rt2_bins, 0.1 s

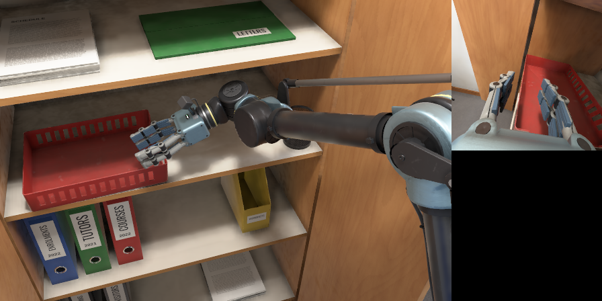R 943 431 961, -1 94 -35, 100 2 0, 60. Camera 107 487 1638, 73 -23 -64, -30 -95 0

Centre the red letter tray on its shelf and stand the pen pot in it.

0 127 136 120 121 126 130 161
